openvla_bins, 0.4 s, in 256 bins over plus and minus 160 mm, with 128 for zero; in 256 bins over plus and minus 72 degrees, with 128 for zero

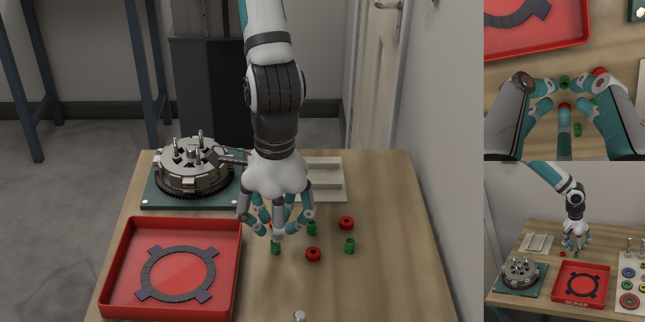R 55 102 946, 4 80 59, 94 -24 26, 32, tips 0 -24 147, 23 -7 146, 14 19 146, -14 19 146, -22 -7 146. Base. Camera 1562, -5 -80 -59

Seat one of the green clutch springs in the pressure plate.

128 145 141 128 128 128 42 128 130 128 127 128 128 127 128 129 129 127 128 129 128 129 128 128 128
